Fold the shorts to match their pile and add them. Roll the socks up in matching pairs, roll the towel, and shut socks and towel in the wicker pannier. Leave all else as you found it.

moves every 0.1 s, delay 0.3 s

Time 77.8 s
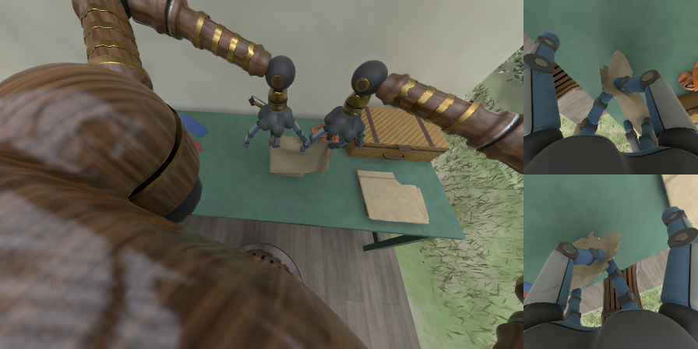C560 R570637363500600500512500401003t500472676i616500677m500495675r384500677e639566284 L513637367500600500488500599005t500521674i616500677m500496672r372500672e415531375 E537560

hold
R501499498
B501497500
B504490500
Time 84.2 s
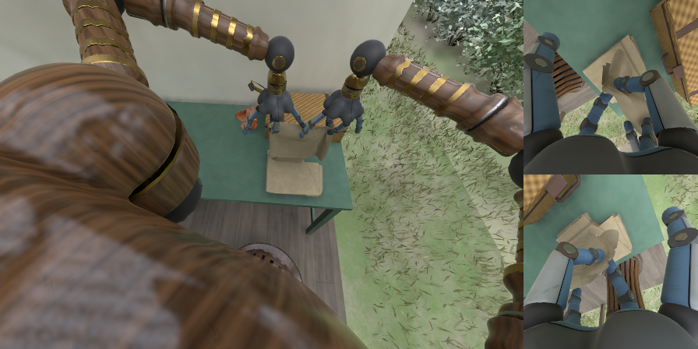C560 R570633377500600501513501401003t500472676i616500677m500495675r384500677e632564290 L512633381500600502487498599005t500521674i616500677m500496672r372500672e413529373 E537560

R501500519502500500500e486500510 L500500519502499500500
R501500518503500500500 L500501518503499500500t500486492
R502502518504500500500 L501503518504500501500
R502510517504500500500 L501510517504500501500
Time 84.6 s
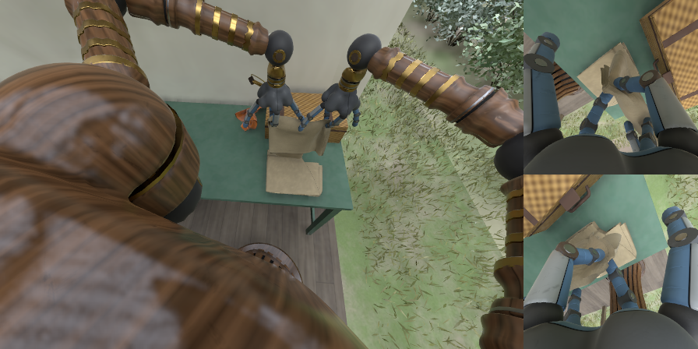C560 R569633387499600503513503401003t500472676i616500677m500495675r384500677e627562295 L511633391500600503487497599005t500521675i616500677m500496672r372500672e414529373 E537560

R503515517505500500500 L501514516505500500500
R501519511505500501500 L500518512505500500500e507508505
R501519504506500501500 L500519505505500501500e509508506
R501520498506500500500 L500519498506500501500e508510506
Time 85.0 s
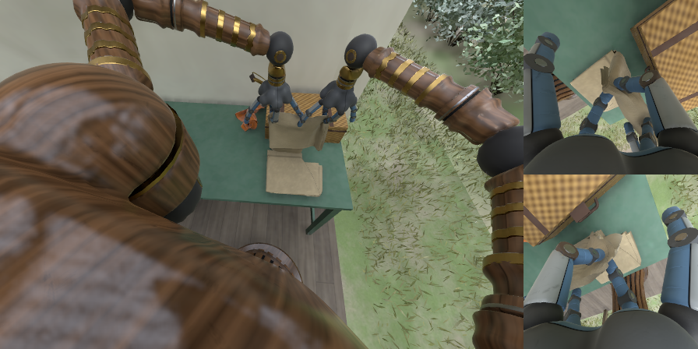C560 R570637395499600508514508401003t500472676i616500677m500494675r384500677e622565298 L512637399499600508487492599005t500521675i616500677m500496672r372500672e415532375 E537560

R501521493506501500500 L500520492506500501500e507511506
R501522490505501501500 L499522490505500500500e508513506
R500522489505500501500 L499523489505500500500e508514506
R500523488505500501500 L499522488505500501500e507513506
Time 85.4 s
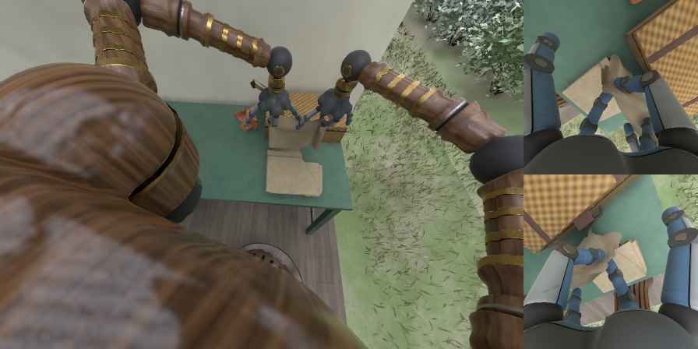C560 R569646398498599515514515402003t500472676i616500677m500494675r384500677e623570297 L512645402498599515487485598005t500521675i616500677m500496672r372500672e418535377 E537560

R500522487505500501500 L499521487505500501500e508513506
R500520487505500501500 L499520487505500501500
R500519486505500500500 L499518486505500501500
R500518485505500500500e510511488 L499517484504500500500
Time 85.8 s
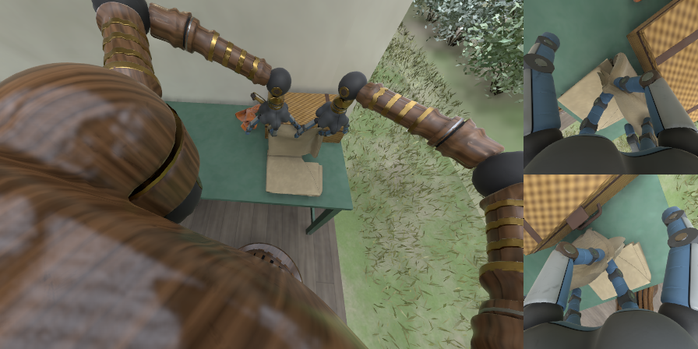C560 R569655394497598522513522403003t500472676i616500677m500494675r384500677e629576292 L512655398497598522487478597005t500521675i616500677m500496672r372500672e420539379 E537560

R500517484504500501500 L499517484504500500500
R500516482504501501500 L499517483504500501500
R500517481504501501500 L499516481504500501500
R501516480504500501500 L499515480505500501500
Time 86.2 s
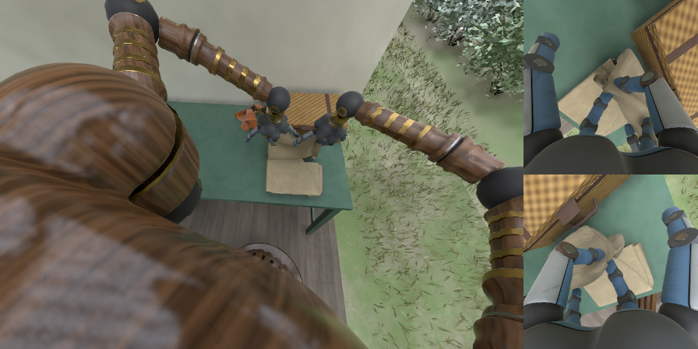C560 R569664389497596528513528405003t500471676i616500677m500494675r384500677e633582287 L511663393497596528487472595005t500521675i616500677m500496672r372500672e422545381 E537560

R500515479504500501500 L499515478504500501500
R499514477504500500500 L499514478504500501500
R499514476504500500500 L498513477504500501500
R499513476504500501500 L498512476504500501500
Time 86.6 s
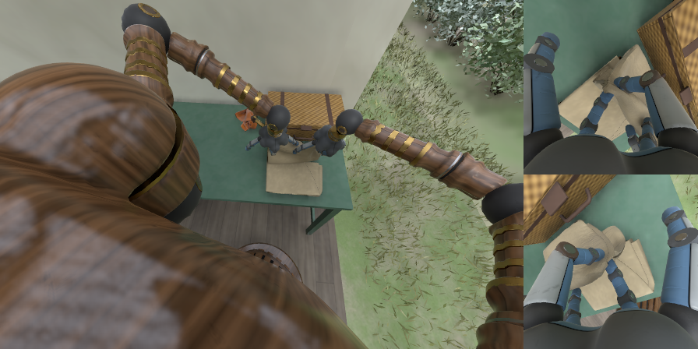C560 R569671382495594534513534407003t500471676i616500677m500494675r384500677e638588280 L511671386496594534488466593005t500521675i616500677m500496672r372500672e426552383 E537560

R499512476504500501500 L498511476504500501500
R500507484 L499506485
R500502493
L499500499
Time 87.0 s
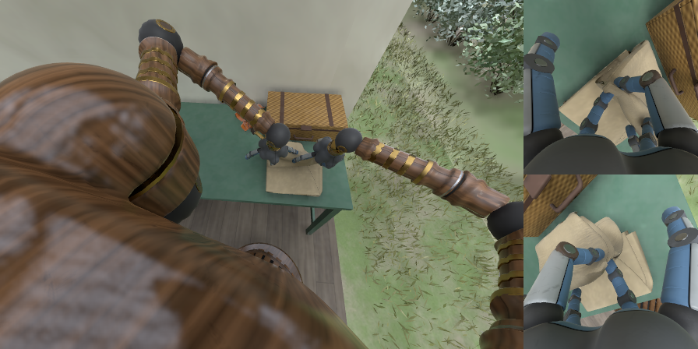C560 R569677373495592539513539409003t500471677i616500677m500494675r384500677e643593273 L511676377495592539488461591005t500521675i616500677m500497672r372500671e430560385 E537560

hold
hold
hold
hold
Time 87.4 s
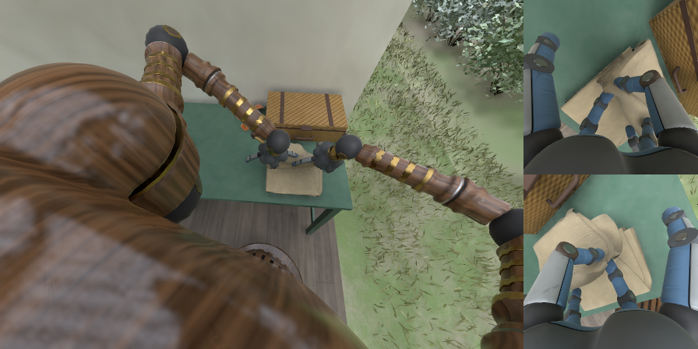C560 R568679371495591540513541410003t500471677i616500677m500494675r384500677e645596270 L511678375495591540488459591005t500521675i616500677m500497672r372500671e432563386 E537560

hold
R501504492502501500500 L499504492502500500500
R501509485503501501500 L498509486503499500500
R501511482504500501500 L499511482503499501500
R502511482504500500500 L499511482504500501500
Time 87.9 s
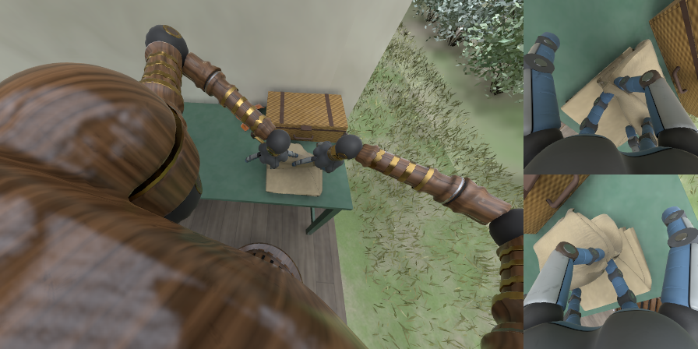C560 R568679371495591541512541410003t500471677i616500677m500494675r384500677e645596270 L511678375495591541488459590005t500521675i616500677m500497672r372500671e433563386 E537560

R501511483503500500500 L498512482504500501500
R501511483503500500500 L498511483503500501500
R501511483504501501500 L498511483503500501500
R501511482504501501500 L498511483504500501500
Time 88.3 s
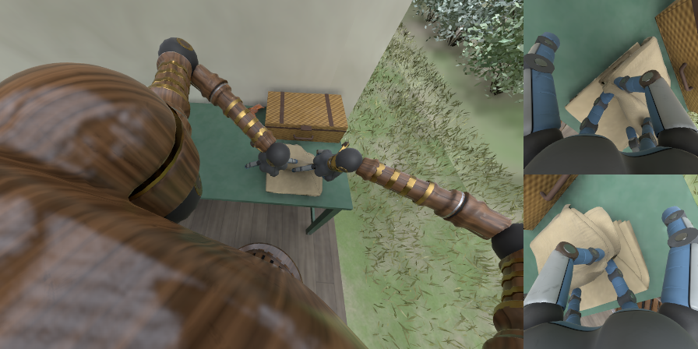C560 R568683365494589545512545412003t500471677i616500677m500494675r384500677e647601263 L511682369494589544488455589005t500521675i616500677m500497672r371500671e437570387 E537560

R501510482503500500500 L499511482504499501500e520520500
R501511482503500500500 L498511482503499501500
R501511482504501500500 L498511482503500501500
R501511482504501501500 L498511482504500501500
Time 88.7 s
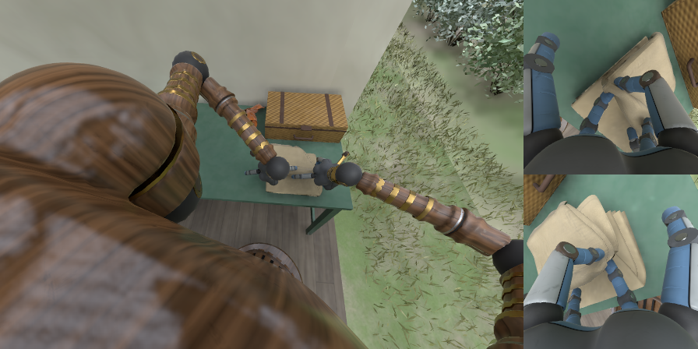C560 R568688357493587550511550414003t500471677i616500677m500494674r384500677e649606255 L510688362494587549488450586005t500521675i616500677m500497672r371500671e443579387 E537560

R500510482504500501500 L498510482504499501500
R501510482504500500500 L498511482504500502500
R501510482504500500500 L498511482504500502500
R500510482504501500500 L498510482504500501500
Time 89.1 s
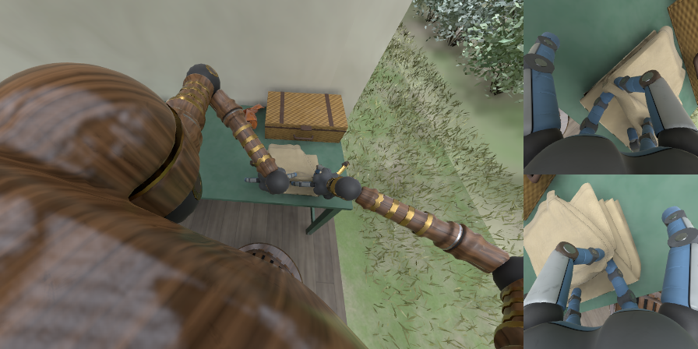C560 R568693351492584554510555417003t500471677i616500677m500494675r384500677e650612247 L510693355493584554488446583005t500521675i616500677m500497672r371500671e451588386 E537560

R501510482504501500500 L498510481504500501500
R500510483503500501500 L498510482504499501500
R500506488502500501500 L498506488
hold
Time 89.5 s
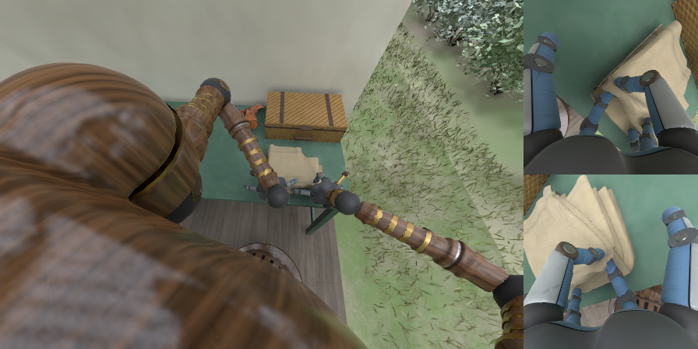C560 R568698344492581559510559420003t500471677i616500677m500494675r384500677e651617238 L510697348493581558489441580005t500521675i616500677m500497672r371501671e458597384 E537560

hold
hold
R501499500 L499501499
R502498501t500514493i505500498m500487489r495500498 L499500500t500490494i505500497m500510492r497497498
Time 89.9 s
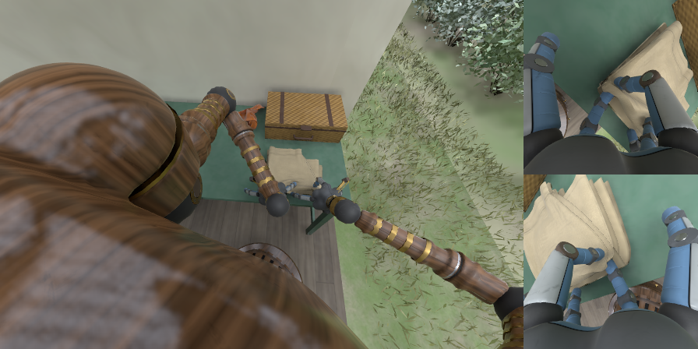C560 R568700341491579561510562422003t500471677i616500677m500494675r384500677e651620232 L510698345492579561488438578005t500521675i616500677m500497672r371503671e462604382 E537560

R501497502t500505498i517500491m500513501r482500490 L498499500t500501499i517500491m500490501r491497493
R501496502t500497501i522500487m500534504r478500487 L498499500t500510503i524500485m500473506
R501496502t500494503i519500488m501534505r476500483 L499499501t500513504i520500487m501470507r485498487
R500496502t500492503i515500489m501531502r485500489 L500498501t500512504i515500489m501470508r485498487
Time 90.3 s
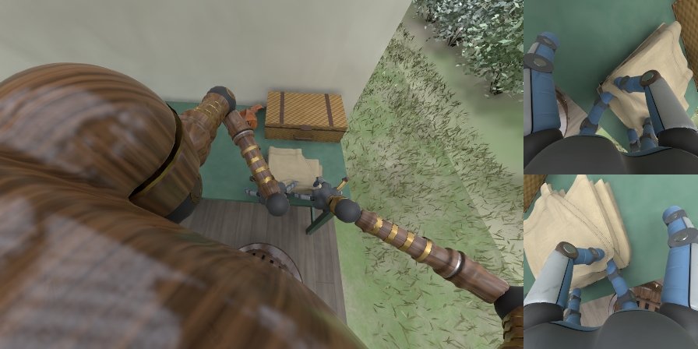C560 R568699341491579561510561422004t500471677i619500676m500495675r381500676e651620232 L510698345492579561488439578006t500521675i618500676m500496672r370502670e462603382 E537560

R499498502t500496502i509500492m501529504r491500493 L500499501t500505502i509500493m501470509r483499485
R499498502t500499500i505500495m500527504 L500499501t500501500m501470509r489500490
R499498502i504500496m500525505 L499499501t500499500m501470509r495500495
R499499501i503500497m500523506 L499500501i502500498m501471509
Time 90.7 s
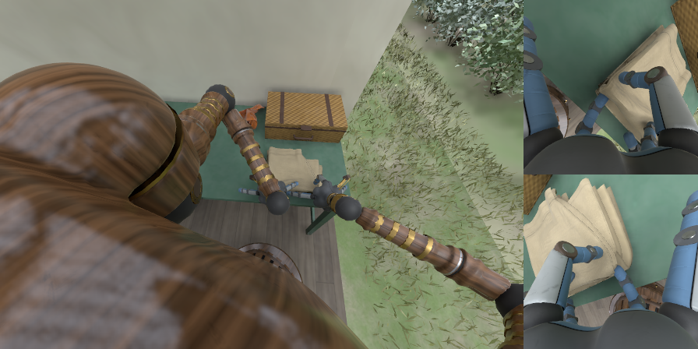C560 R568697343491579561510561422032t500467679i641500662m500519674r357500660e651619234 L509697346492579561489439578033t500533679i641500662m499481672r362500664e462602383 E537560

R499499501i503500497m500520507 L500501501t500499500m501471509
R499499502m500517507 L500501501m501472509r496500496
Ri503500497m500513506 L499501500m501472509
Ri503500497m500510505 Lt500498499m500481506r497500497
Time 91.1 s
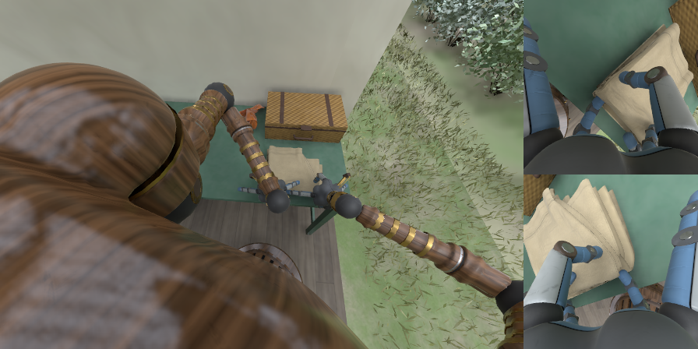C560 R568696344492579561510561422051t500466679i641500662m500536675r354500657e651618235 L509696347492579560489439578044t500534679i643500660m500470675r357500660e461601383 E537560

Ri503500497m500508505 Lt500494498i501500499m500499501r499500499
Ri503500497m500507505 Lt500491496i497500503m500507497r503500502
R499502499m500507505 L500503498t500492497i492500506m500508497r506500505
R500499489i505500496m500508505e501503487 L499498488501500500500t500505502i504500496m500496503r493500493
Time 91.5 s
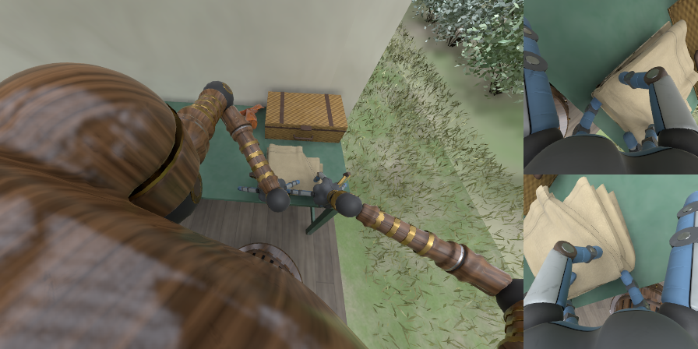C560 R568695344492579560510561421054t500466679i639500664m500540678r354500657e651617236 L509695347492579560489439579046t500533679i643500660m500467677r357500661e461600384 E537560

R501496477 L498492476m500492505
R502489472499500500500m499509504 L497486473499501499500m500493504r490500491
R502482476496499499500i505500496m500498499 L496481479496501499500r494500495
R503475482492499499500i504500496m500491496 L491475486492500500500t500501500i501500499r497500497
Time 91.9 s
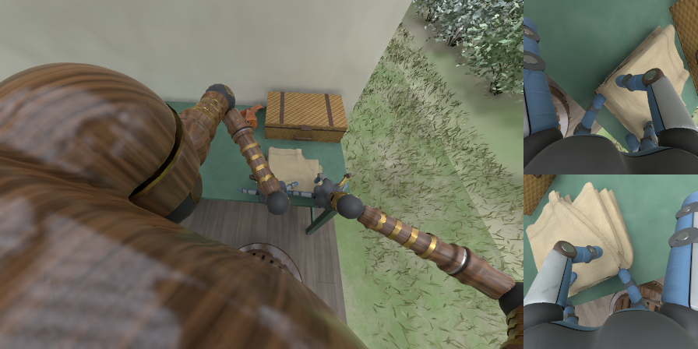C560 R568694341492579560510561421052t500466679i638500664m500537681r354500657e652617234 L509695343492579560489439579038t500529677i641500662m500471676r361500664e462602382 E537560

R503472488490500498500m500491496e512470516 L489476493492500500500r495500496
R501480493493500499500i504500496m500494497e506480513 L493486498495500500500r498500498
R500492497m500497499
L500500499
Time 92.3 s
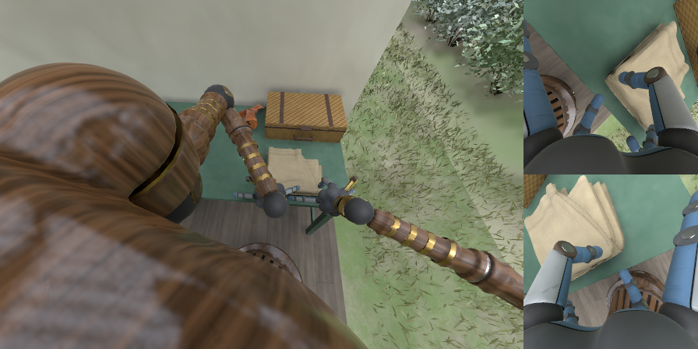C560 R570686332492584554511555417052t500466679i643500661m500538681r354500657e656611232 L506686336493584554489446583047t500533679i646500657m500466679r356500660e460602383 E537560

hold
hold
hold
R499500500 L499500500
